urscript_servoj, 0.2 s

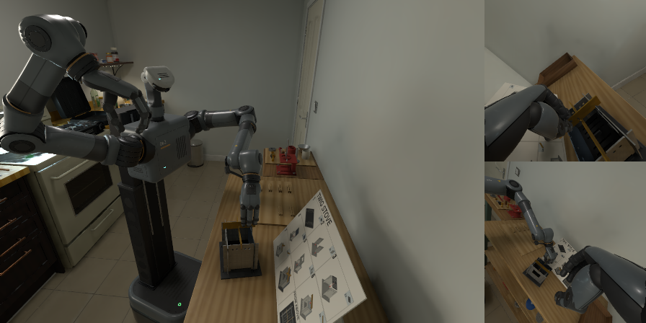R joints 75 129 -27 101 147 -96 -13, 337 -387 541, 1 4 -100, 80 60 3, 28, tips 16 24 123, 26 69 124, 6 69 125, -15 69 121. L joints 99 33 -90 94 88 -34 22, 562 -176 172, 2 -8 -100, -42 90 -8, 0, tips 17 -40 123, 24 -53 125, 6 -52 124, -13 -50 121. Torso joints 668. Camera 815 -789 710, -37 83 -42, 91 41 2
servoj([1.3157, 2.2506, -0.4798, 1.7599, 2.5588, -1.6808, -0.2248]) # right
rq_move(180) # right
set_thumb([0.016, 0.024, 0.123]) # right
set_index([0.026, 0.069, 0.124]) # right
set_middle([0.006, 0.069, 0.125]) # right
set_ring([-0.015, 0.069, 0.121]) # right
servoj([1.7204, 0.5699, -1.5789, 1.6382, 1.5343, -0.5976, 0.3813]) # left
rq_move(255) # left
set_thumb([0.017, -0.040, 0.123]) # left
set_index([0.024, -0.053, 0.125]) # left
set_middle([0.006, -0.052, 0.124]) # left
set_ring([-0.013, -0.050, 0.121]) # left
set_torso([0.668])

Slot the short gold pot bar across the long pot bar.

servoj([1.3162, 2.2519, -0.4809, 1.7598, 2.5597, -1.6810, -0.2258]) # right
set_thumb([0.017, 0.024, 0.123]) # right
set_index([0.025, 0.069, 0.124]) # right
servoj([1.7068, 0.5630, -1.5893, 1.6364, 1.5118, -0.5824, 0.3962]) # left
set_thumb([0.021, -0.071, 0.108]) # left
set_index([0.022, -0.033, 0.116]) # left
set_middle([0.006, -0.045, 0.121]) # left
set_ring([-0.013, -0.045, 0.118]) # left
